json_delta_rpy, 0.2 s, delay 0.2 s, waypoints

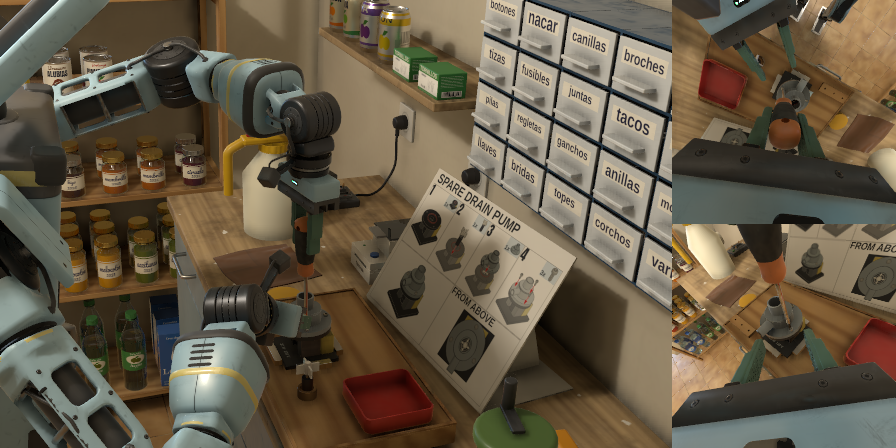R 427 -76 156, 55 65 -53, 76 -65 0, 55. L 468 -38 270, -1 1 -100, -24 97 1, 33. Base. Camera 79 -1225 877, 32 85 -42, 94 -33 3

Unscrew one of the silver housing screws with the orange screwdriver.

{"right": {"position": {"x": 0.4, "y": 0.7, "z": -0.6}, "rotation": {"roll": 0.1, "pitch": 0.0, "yaw": -0.3}}, "left": {"position": {"x": 0.0, "y": 2.5, "z": -0.2}, "rotation": {"roll": -0.7, "pitch": -0.1, "yaw": -29.5}, "grip": 0.00}, "base": {"forward": 0.2, "left": -0.2, "turn_left": 0.0}}
